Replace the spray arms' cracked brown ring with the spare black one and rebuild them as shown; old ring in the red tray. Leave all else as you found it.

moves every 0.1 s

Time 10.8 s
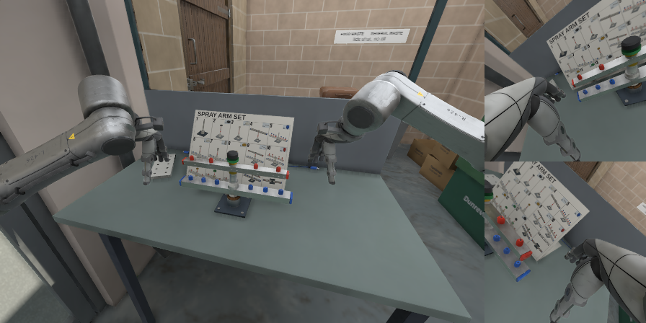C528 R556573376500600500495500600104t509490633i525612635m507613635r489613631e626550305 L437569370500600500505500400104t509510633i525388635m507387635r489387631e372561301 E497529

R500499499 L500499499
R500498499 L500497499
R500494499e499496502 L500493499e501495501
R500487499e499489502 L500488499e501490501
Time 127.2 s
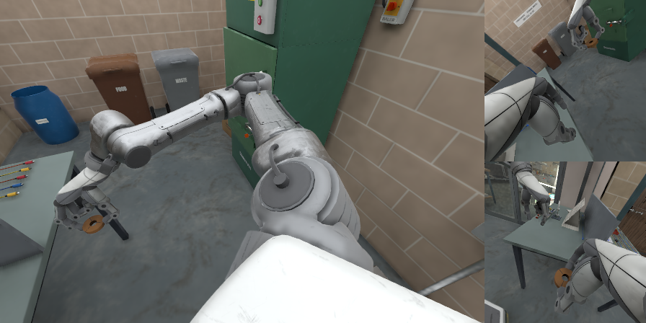C542 R411604311510595469405500470024t515521622i517574624m507548568r489546560e506555381 L381604254500600500530500405027t514479634i516419635m507453580r489456571e378519148 E438542

Rt503509499 B544448538
Rt503509499 B541451536
Rt503509498 B539453534
Rt503510498 B536456531
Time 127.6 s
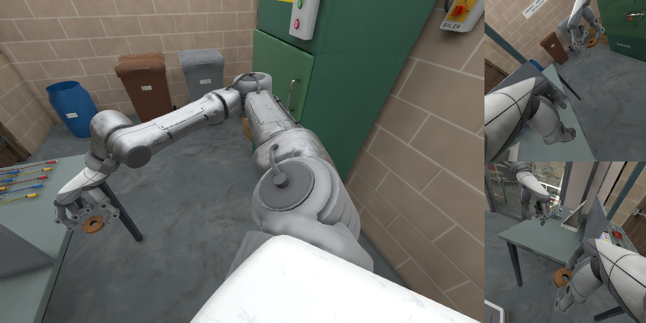C542 R411604311510595469405500470024t515521622i517574624m507548568r489546560e506555380 L381604254500600500530500405027t514479634i516419635m507453580r489456571e378519147 E438542

Rt503509498 B533460529
Rt503509499 B530464526
Rt503509499 B526468523
Rt503509499 B523472520
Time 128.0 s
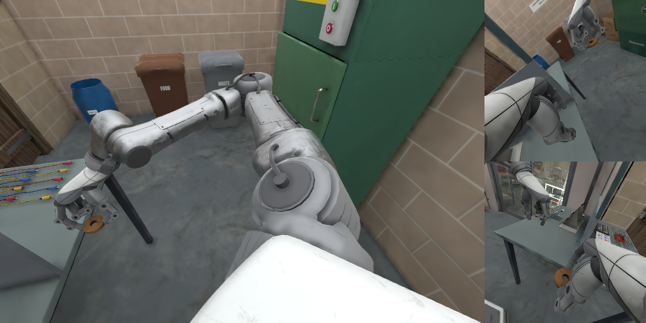C542 R411604311510595469405500470024t515521622i517574624m507548568r489546560e506555380 L382604253500600500530500405027t514479634i516419635m507453580r489456571e379519147 E438542

Rt503509499 B519477517
Rt503509499 B515482513
Rt503509498 B510487509
Rt503510498 B506492506
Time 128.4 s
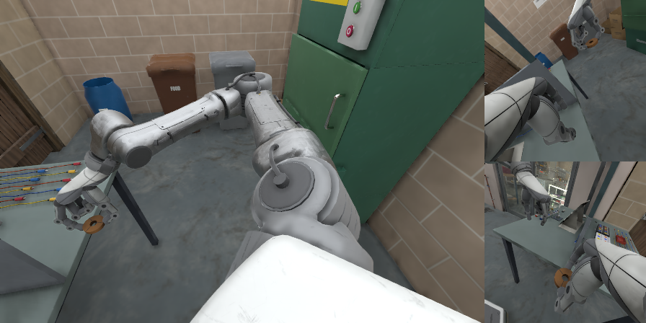C542 R411604311510595469405500470024t515521622i517574624m507548568r489546560e507555380 L382604253500600500530500405027t514479634i516419635m507453580r489456571e379519147 E438542

Rt503509498 B502496503
Rt503509499 B500495504
Rt503509499 B499489509
Rt503509499 B498481516
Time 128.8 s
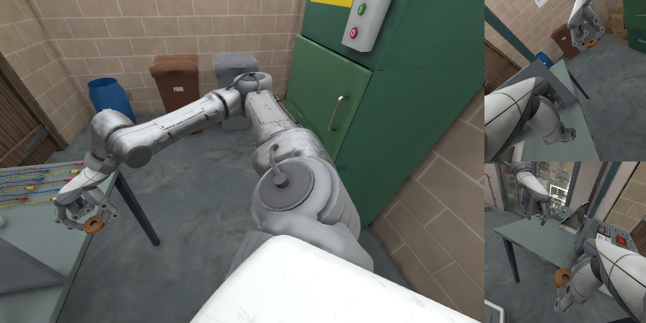C542 R411604311510595469405500470024t515521622i517574624m507548568r489546560e507555382 L382604254500600500530500405027t514479634i516419635m507453580r489456571e379519149 E438542

Rt503509499 B498473523
Rt503509498 B498465529
Rt503509498 B498459534
Rt503509498 B497453540
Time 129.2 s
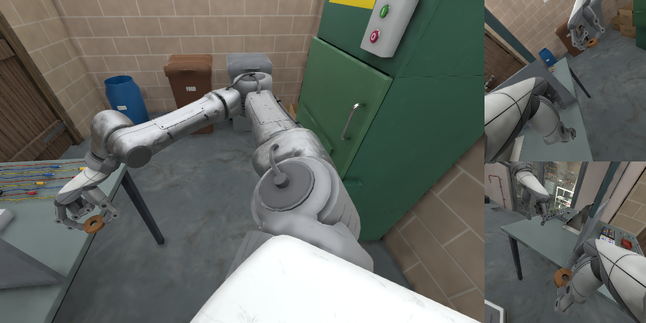C542 R411604311510595469405500470024t515522622i517574624m507548568r489546560e506555381 L382604254500600500530500405027t514479634i516419635m507453580r489456571e378519148 E438542

Rt503509499 B497447545
Rt503509499 B497441549
Rt503509499 B497437553
Rt503509499 B497433556
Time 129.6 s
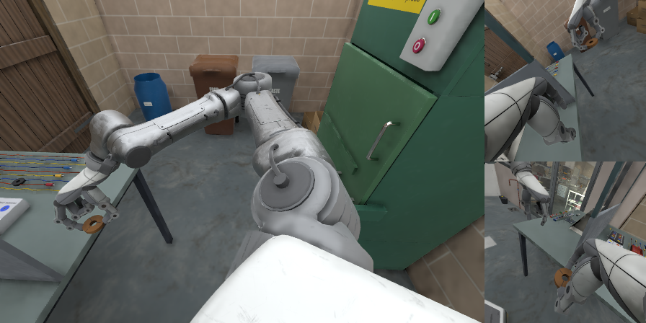C542 R411604311510595469405500470024t515521622i517574624m507548568r489546560e506555381 L381604254500600500530500405027t514479634i516419635m507453580r489456571e378519148 E438542

Rt503509499 B497431559
Rt503509499 B498429560
Rt504510498 B498428561
Rt504510498 B497426562
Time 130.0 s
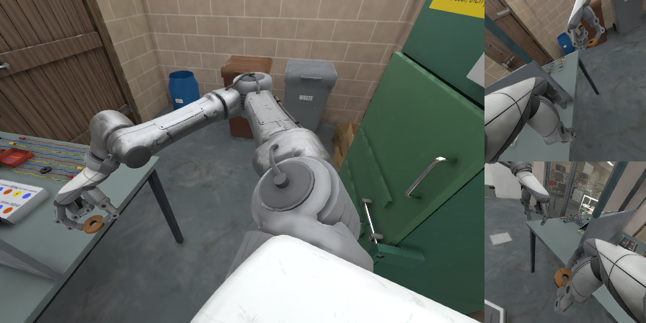C542 R411604311510595469405500470024t515521622i517574624m507548568r489546560e506555381 L381604254500600500530500405027t514479634i516419635m507453580r489456571e378519148 E438542

Rt504509498 B497427562
Rt503509499 B497428561
Rt503509499 B497431559
Rt503509499 B497434556
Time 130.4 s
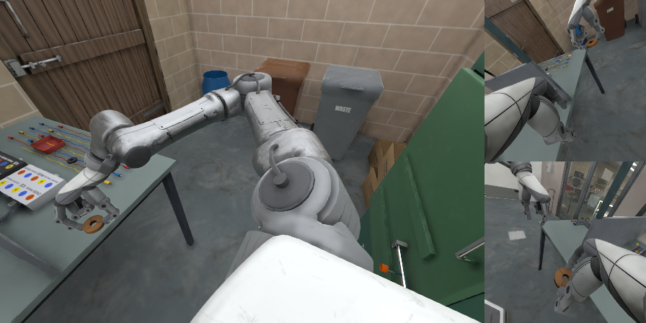C542 R411604311510595469405500470024t515521622i517574624m507548568r489546560e505555381 L381604254500600500530500405027t514479634i516419635m507453580r489456571e378519148 E438542

Rt503509499 B498438552
Rt504509499 B497442549
Rt504509498 B497447545
Rt504509498 B497452540
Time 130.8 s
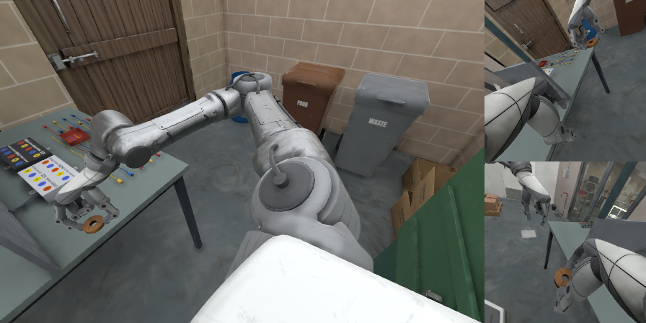C542 R411604311510595469405500470024t515521622i517574624m507548568r489546560e506555380 L381604254500600500530500405027t514479634i516419635m507453580r489456571e378519147 E438542

Rt504509499 B498459534
Rt503509499 B498466528
Rt503509499 B498474523
Rt504509499 B498481517
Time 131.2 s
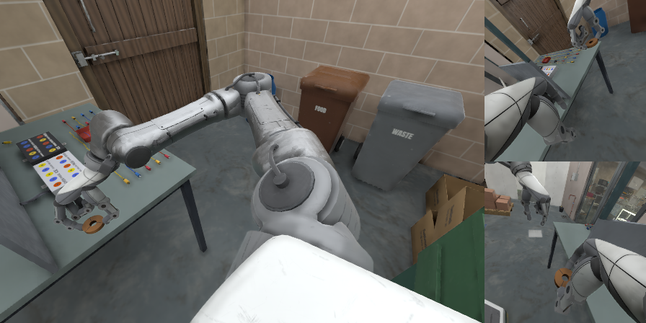C542 R411604311510595469405500470024t515521622i517574624m507548568r489546560e506555380 L381604253500600500530500405027t514479634i516419635m507453580r489456571e378519147 E438542

Rt504509499 B499489510
Rt504509498 B500495503
Rt504509498 B501495501
Rt504509499 B502488503
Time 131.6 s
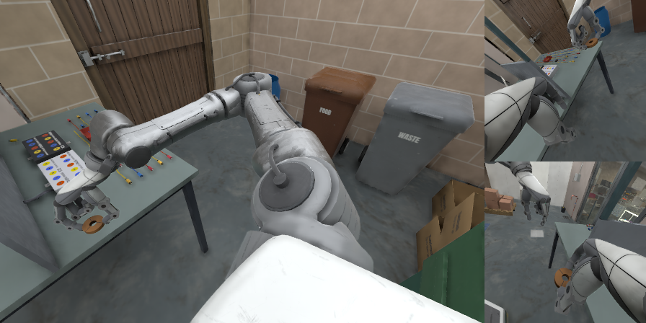C542 R411604311510595469405500470024t515522622i517574624m507548568r489546560e506555381 L381604254500600500530500405027t514479634i516419635m507453580r489456571e378519148 E438542

Rt504509499 B502479505
Rt504509499 B503471507
Rt504509499 B504463508
Rt504509499 B506456510
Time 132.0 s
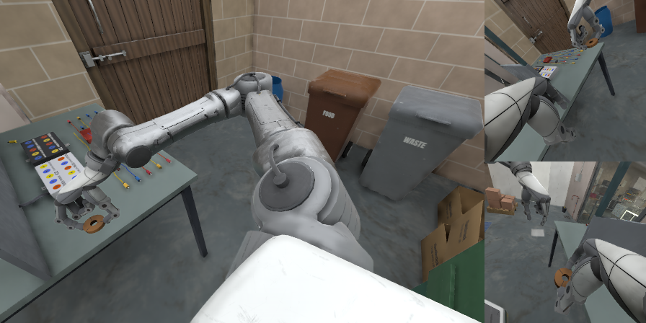C542 R411604312510595469405500470024t515521622i517574624m507548568r489546560e507555382 L382604254500600500530500405027t514479634i516419635m507453580r489456571e378519149 E438542

Rt504509499 B506451511
Rt504509498 B507446513
Rt504509498 B507440514
Rt504509499 B508435515
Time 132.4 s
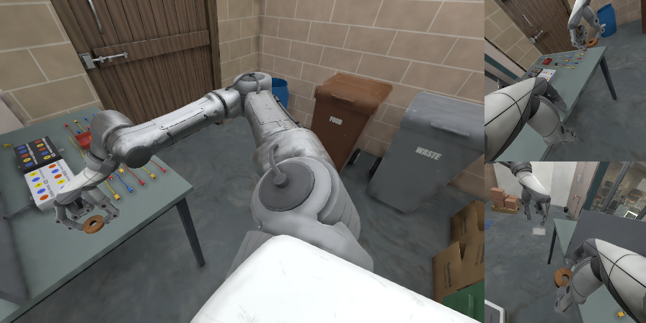C542 R411604311510595469405500470024t515522622i517574624m507548568r489546560e506555382 L381604254500600500530500405027t514479634i516419635m507453580r489456571e379519149 E438542

Rt504509499 B509432515
Rt504509499 B509430516
Rt504509499 B509429517
Rt504509499 B509428517
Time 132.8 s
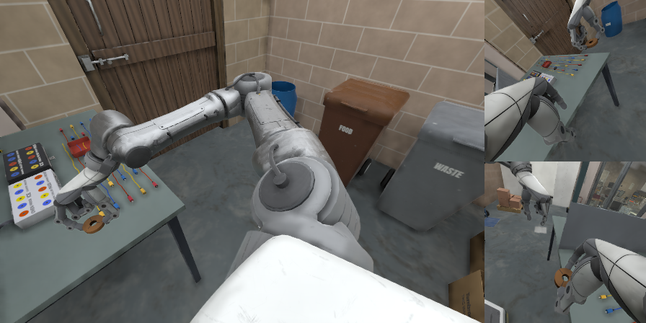C542 R411604311510595469405500470024t515521622i517574624m507548568r489546560e506555381 L381604254500600500530500405027t514479634i516419635m507453580r489456571e378519148 E438542

Rt504509499 B510428517
Rt504509498 B509430516
Rt504509498 B509432516
Rt504509499 B508435515
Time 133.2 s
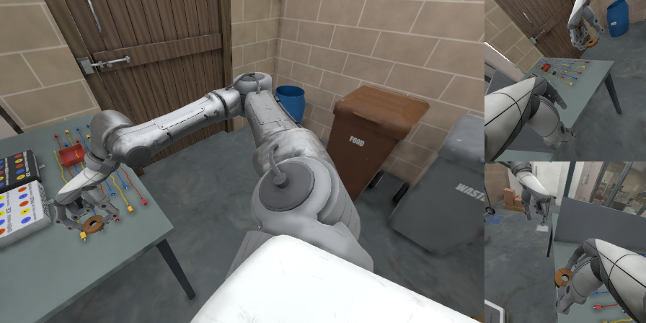C542 R411604311510595469405500470024t515522622i517574624m507548568r489546560e506555380 L381604254500600500530500405027t514479634i516419635m507453580r489456571e378519147 E438542

Rt504509499 B508439514
Rt504509499 B507444513
Rt504509499 B506449512
Rt504509499 B505455510
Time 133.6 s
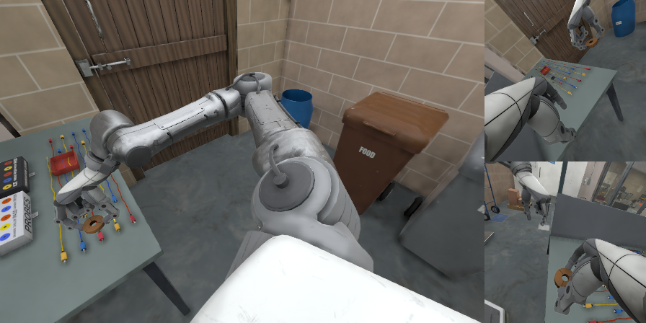C542 R411604311510595469405500470024t515521622i517574624m507548568r489546560e506555380 L381604253500600500530500405027t514479634i516419635m507453580r489456571e378519147 E438542

Rt504509499 B505462509
Rt504509498 B504470507
Rt504509498 B503477505
Rt504509498 B501485503
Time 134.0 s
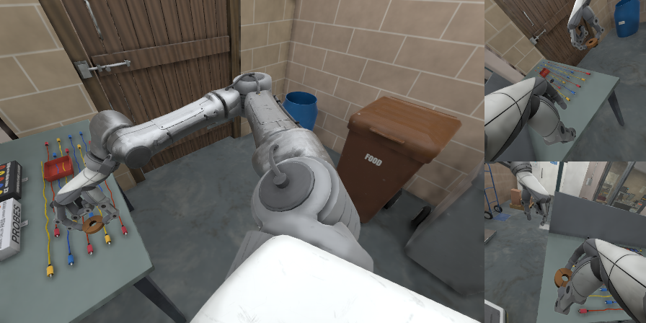C542 R411604311510595469405500470024t515522622i517574624m507548568r489546560e506555380 L381604253500600500530500405027t514479634i516419635m507453580r489456571e378519147 E438542

Rt504509499 B501493502
Rt504509499
Rt504509499
Rt504509499
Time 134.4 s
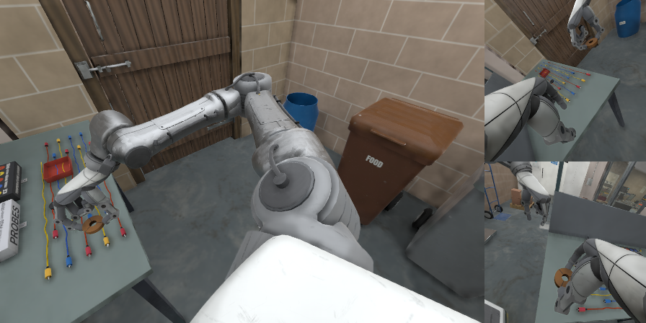C542 R411604311510595469405500470024t515522622i517574624m507548568r489546560e506555381 L381604254500600500530500405027t514479634i516419635m507453580r489456571e378519148 E438542

Rt504509499
Rt504509499
Rt504509499
Rt504509499
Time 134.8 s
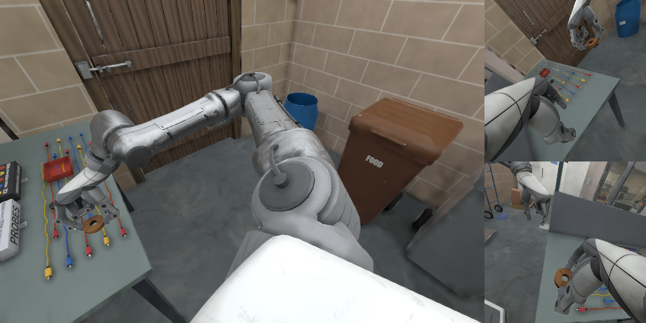C542 R411604311510595469405500470024t515521622i517574624m507548568r489546560e506555381 L381604254500600500530500405027t514479634i516419635m507453580r489456571e378519148 E438542

Rt504509498
Rt504510498
Rt504509499
Rt504509499 E505500
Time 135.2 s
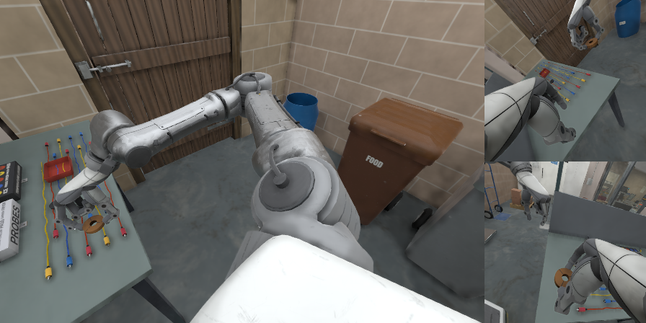C542 R411604311510595469405500470024t515521622i517574624m507548568r489546560e506555381 L381604254500600500530500405027t514479634i516419635m507453580r489456571e378519148 E438542

Rt504509499 E523498
Rt504509499 E554495
Rt504509499 E588492
Rt504509499 E618489
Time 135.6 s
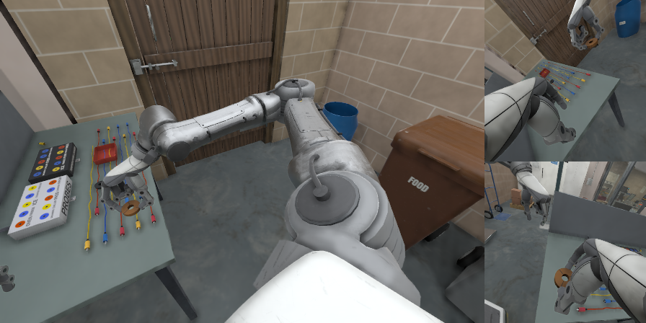C541 R433605329502595468400500494024t515521622i517574624m507548568r489546560e542555374 L391605281500600500506500400027t514479634i516419635m507453580r489456571e362520179 E452541

Rt504510498 E636488
Rt504510498 E641487
Rt504509498 E632488
Rt504509499 E609490
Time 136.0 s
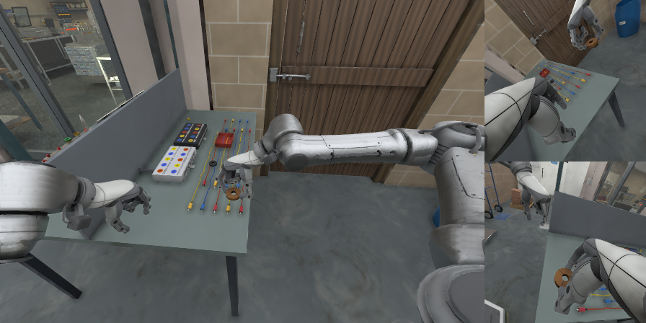C538 R499606348484595472413500549024t515522622i517574624m507548568r489546560e614556326 L436606331500600500451500413027t514479634i516419635m507453580r489456571e357521261 E485538

Rt504509499 E575493
Rt504509499
Rt504509499
Rt504509499
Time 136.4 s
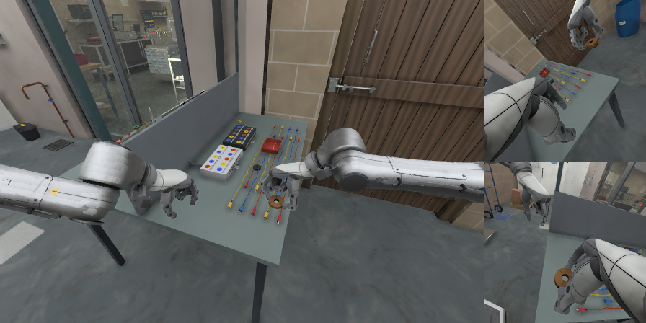C537 R522606346479595476424500565024t515521622i517574624m507548568r489546560e631557302 L457606341500600500435500424027t514479634i516419635m507453580r489456571e366521288 E496537

Rt504509499
Rt504509499
Rt504509498
Rt504509498
Rt504509499 B501498501
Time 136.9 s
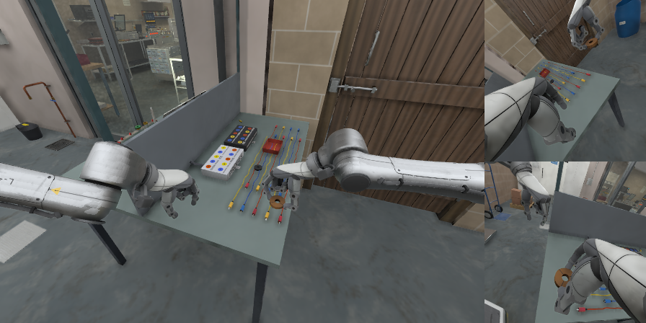C537 R522606346479595476425500566024t515522622i517574624m507548568r489546560e631557301 L458606341500600500434500425027t514479634i516419635m507453580r489456571e366521288 E496537

Rt504509499 B502493504
Rt504509499 B505486509
Rt504509499 B508478514
Rt504509499 B511471519
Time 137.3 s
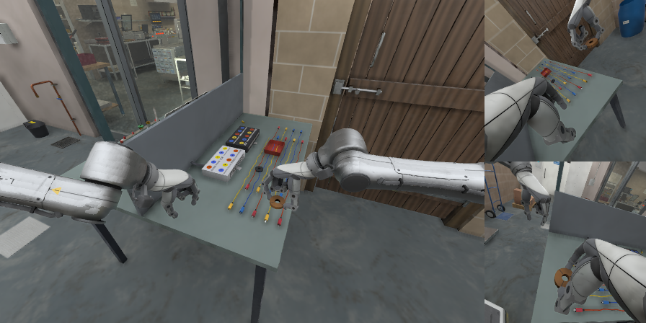C536 R523606346479595476425500566024t515521622i517574624m507548568r489546560e631557300 L458606341500600500434500425027t514479634i516419635m507453580r489456571e366521289 E496537

Rt504509499 B513464523
Rt504509498 B515458527
Rt504509498 B517452531
Rt504509499 B520447534
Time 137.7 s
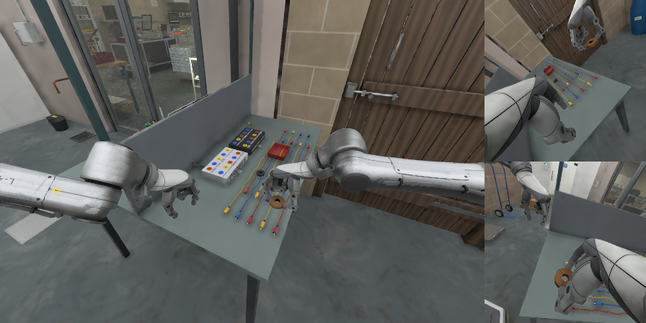C536 R522606346479595476425500566024t515522622i517574624m507548568r489546560e630557299 L458606341500600500434500425027t514479634i516419635m507453580r489456571e365521289 E496537

Rt504509499 B522443537
Rt504509499 B524439540
Rt504509499 B525436542
Rt504509499 B525434543
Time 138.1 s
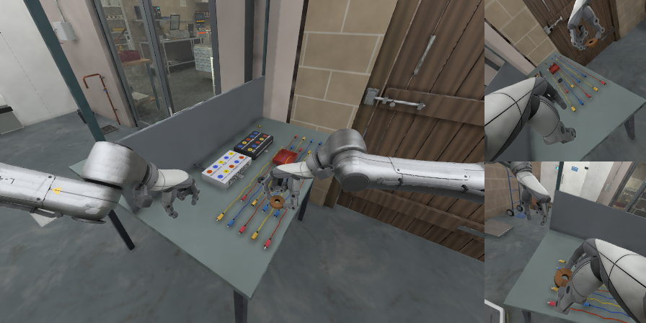C537 R522606346479595476425500566024t515521622i517574624m507548568r489546560e629557298 L458606341500600500434500425027t514479634i516419635m507453580r489456571e364521289 E496537

Rt504509499 B526433544
Rt504509498 B526432544
Rt504510498 B526432544
Rt504509499 B525434543
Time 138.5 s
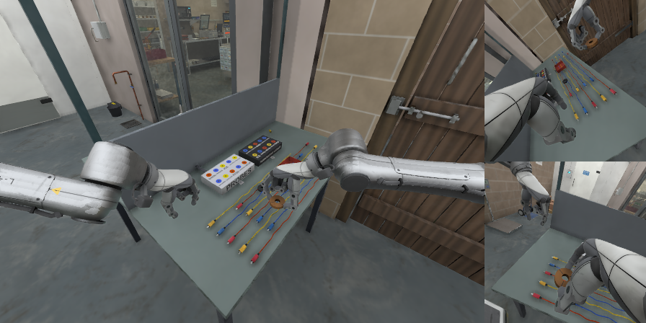C537 R522606346479595476425500566024t515522622i517574624m507548568r489546560e629557298 L458606341500600500434500425027t514479634i516419635m507453580r489456571e363521289 E496537

Rt504509499 B525435542
Rt504509499 B524438540
Rt504509499 B522442538
Rt504509499 B520447535
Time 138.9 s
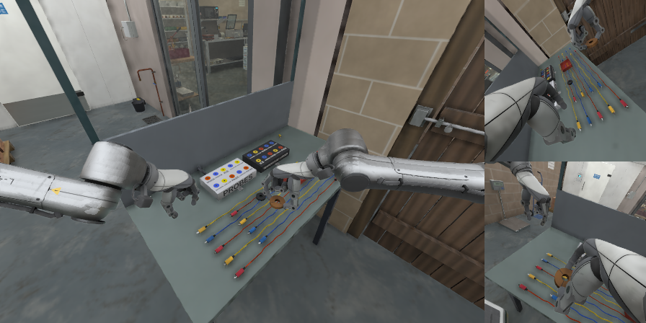C537 R522606346479595475425500566024t515521622i517574624m507548568r489546560e629557298 L457606341500600500434500425027t514479634i516419635m507453580r489456571e363521289 E496537

Rt504509499 B518452531
Rt504509498 B516457528
Rt504510498 B514463524
Rt504509499 B511470519
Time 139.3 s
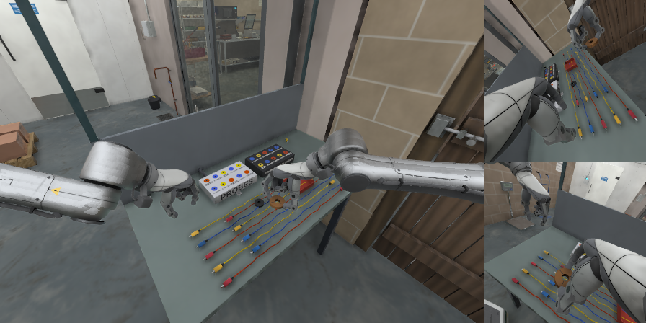C537 R522606346479595476424500566024t515522622i517574624m507548568r489546560e630557300 L457606341500600500434500425027t514479634i516419635m507453580r489456571e364521288 E496537

Rt504509499 B508477514
Rt504509499 B505484510
Rt504509499 B503492506
Rt504509499
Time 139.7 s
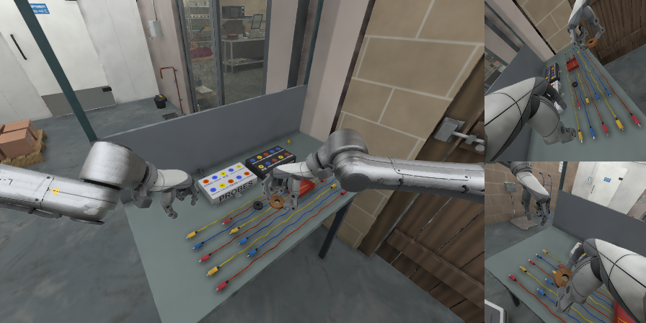C537 R522606346479595476424500566024t515521622i517574624m507548568r489546560e631557301 L457606341500600500434500425027t514479634i516419635m507453580r489456571e365521288 E496537

Rt504509498
Rt504510498
Rt504509499
Rt504509499
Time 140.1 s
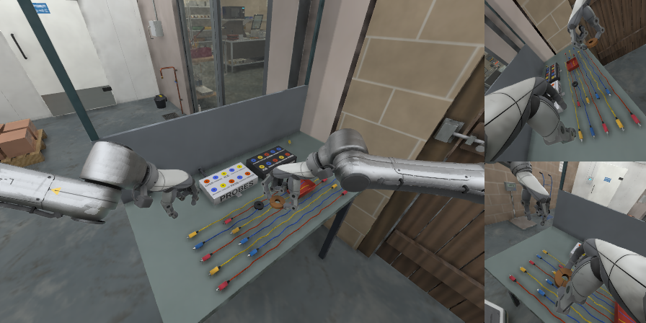C537 R522606346479595476425500566024t515522622i517574624m507548568r489546560e632557301 L458606341500600500434500425027t514479634i516419635m507453580r489456571e366521288 E496537

Rt504509499
Rt504509499
Rt504509499
Rt504509499
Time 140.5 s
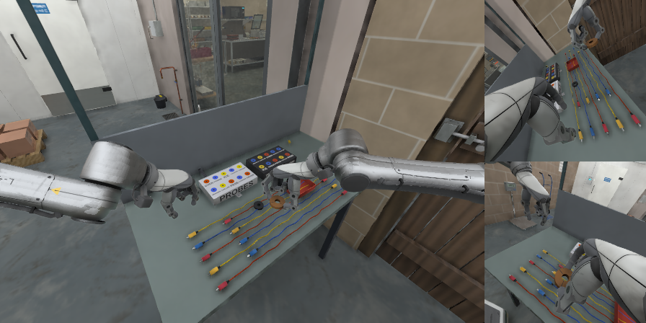C537 R522606346479595476425500566024t515521622i517574624m507548568r489546560e631557301 L458606341500600500434500425027t514479634i516419635m507453580r489456571e366521288 E496537

Rt504509498
R501500500500501500500t504510498
R504503506500503500500t504509499
R508507513500506500500t504509499
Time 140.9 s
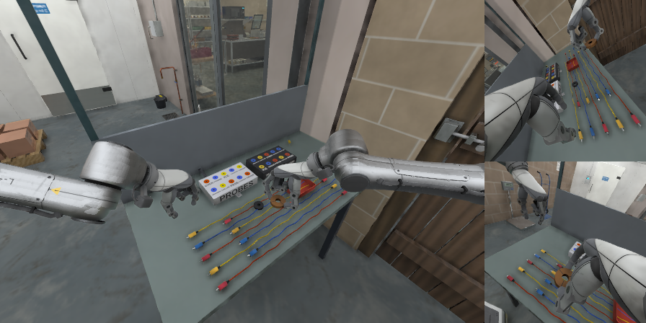C537 R523607348478595476427500568024t515522622i517574624m507548568r489546560e632557301 L458606341500600500434500425027t514479634i516419635m507453580r489456571e366521288 E496537

R513513522500511500500t504509499
R517517529501515500500t504509499
R520520534501517500500t504509499
R521521536500519500500t504509498
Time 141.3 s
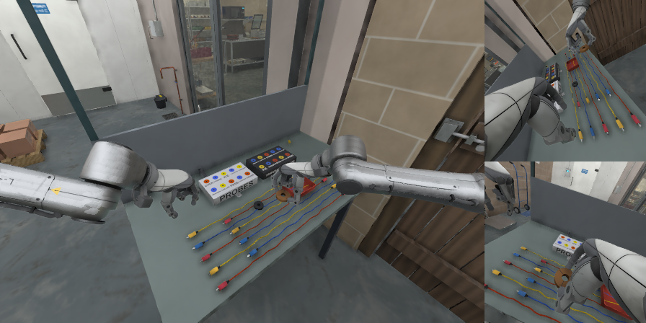C537 R530615361473594481443500582024t515521622i517574624m507548568r489546560e632562300 L458606341500600500434500425027t514479634i516419635m507453580r489456571e366521288 E496537

R521521537500519500500t504509498
R521521536501519500500t504509499
R521521536501520499500t504509499
R520521536501520499500t504509499
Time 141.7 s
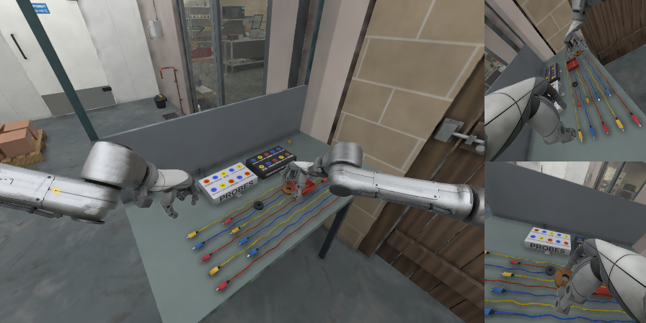C537 R539624377469594489468501595024t515522622i517574624m507548568r489546560e630570300 L458606341500600500434500425027t514479634i516419635m507453580r489456571e366521288 E496537

R520521536501520500500t504509499
R520521535501519500500t504509499
R520521535501519499500t504509499
R520520536501520499500t504509498e484520509
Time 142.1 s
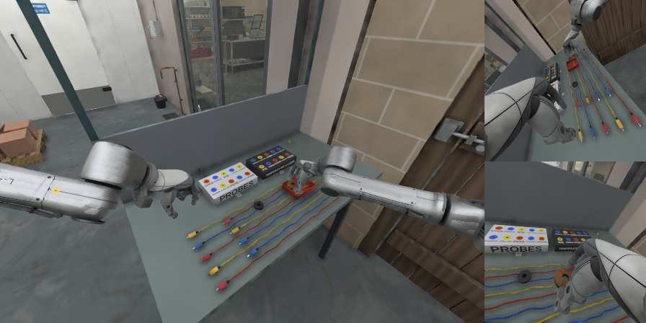C537 R547633393467595497495501600024t515521622i517574624m507548568r489546560e626579302 L458606341500600500434500425027t514479634i516419635m507453580r489456571e366521288 E496537

R520520536501520500500t504509498e481520511
R520521536501520500500t504509499e479520512
R520521536501520499500t504509499
R520521536501519499500t504509499
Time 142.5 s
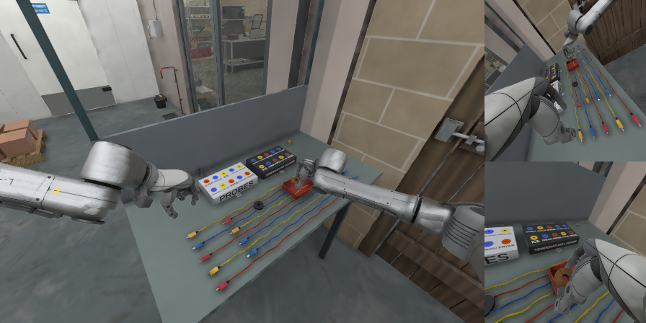C537 R556643409468594507523501597024t515522622i517574624m507548568r489546560e618586306 L458606341500600500434500425027t514479634i516419635m507453580r489456571e366521288 E496537

R519519534501518499500t504509499
R517517530501516499500t504509499
R512512523501512499500t504509499
R508508515501508499500t504509498
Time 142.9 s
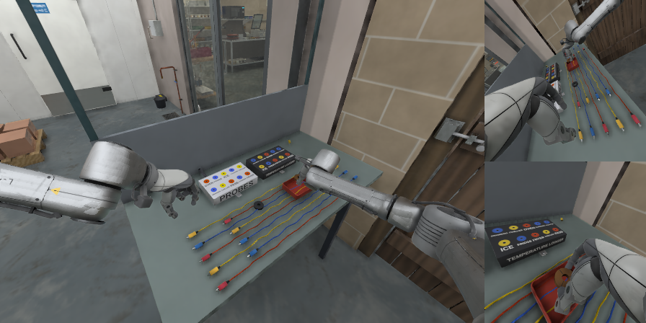C537 R562650421470595513542501591024t515521622i517574624m507548568r489546560e608592311 L458606341500600500434500425027t514479634i516419635m507453580r489456571e366521288 E496537

R504503507t504509498
Rt504509499
Rt504509499
Rt504509499
R499500499t504509499
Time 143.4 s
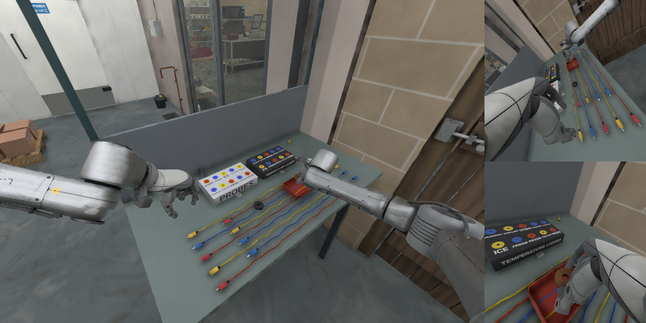C537 R563650423471595514544500590024t515522622i517574624m507548568r489546560e606593312 L458606341500600500434500425027t514479634i516419635m507453580r489456571e366521288 E496537

R499506499501501500500t504509499
R499512499t504509499
R500519498t504509498
R500522499t504510498
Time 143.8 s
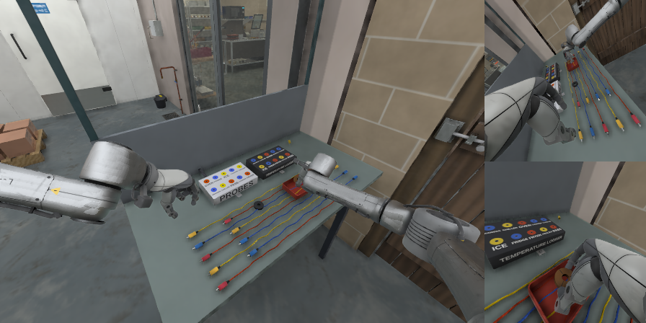C537 R563655423471595515544500590024t515521622i517574624m507548568r489546560e604596312 L458606341500600500434500425027t514479634i516419635m507453580r489456571e366521288 E496537

R500521498t504509499
R500516498t504509499e492506501
R500511499t504509499
R499508499t504509499
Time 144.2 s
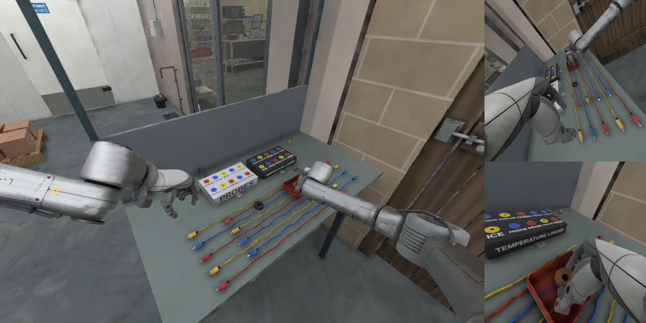C537 R563663423471595515544500590024t515522622i517574624m507548568r489546560e602599311 L458606341500600500434500425027t514479634i516419635m507453580r489456571e366521288 E496537

R500505499t504509499
Rt504509499
Rt504509499
R500499499t504509499
Rt503506499i501494498
